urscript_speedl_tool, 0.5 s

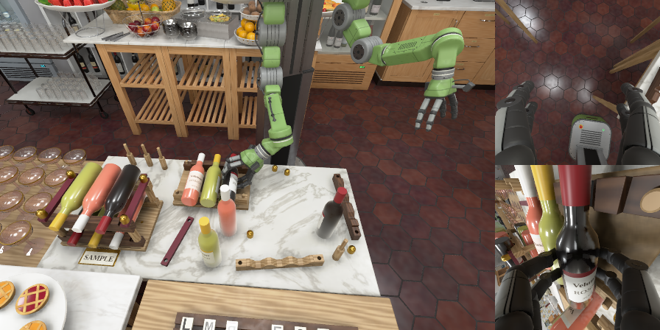R -63 735 623, -72 65 -23, 68 73 -5, 49, tips 18 -32 146, 18 33 146, -18 34 146, -18 -32 146. L 680 542 733, 19 92 -36, -87 -1 -49, 126, tips 18 74 147, 18 -74 147, -18 -74 147, -18 74 147. Base. Camera 809, 0 73 69, 100 0 0

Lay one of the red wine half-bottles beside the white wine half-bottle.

speedl(in_tool([0.004, 0.012, 0.009, 0.00, 0.00, 0.00]), a=5) # right
rq_move(185) # right
set_thumb([0.000, 0.000, 0.000]) # right
set_index([0.000, 0.000, 0.000]) # right
set_middle([0.000, 0.000, 0.000]) # right
set_ring([0.000, 0.000, 0.000]) # right
speedl(in_tool([0.000, 0.000, 0.000, 0.00, 0.00, 0.00]), a=5) # left
rq_move(0) # left
set_thumb([0.000, 0.000, 0.000]) # left
set_index([0.000, 0.000, 0.000]) # left
set_middle([0.000, 0.000, 0.000]) # left
set_ring([0.000, 0.000, 0.000]) # left
set_base([0.000, 0.000, 0.000])
